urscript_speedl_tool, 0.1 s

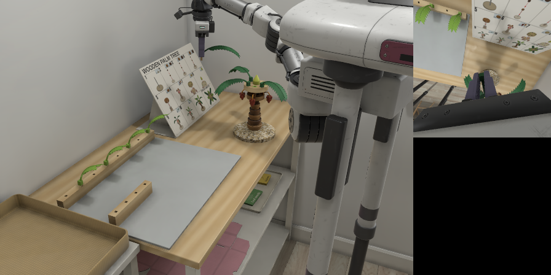R -23 440 1513, -3 100 1, -3 -1 100, 11. Base. Camera 774, 0 46 89, 100 1 0

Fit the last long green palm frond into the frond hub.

speedl(in_tool([-0.215, 0.039, -0.099, 0.00, -0.03, -0.38]), a=5)
rq_move(255)
set_base([0.000, 0.000, 0.00])
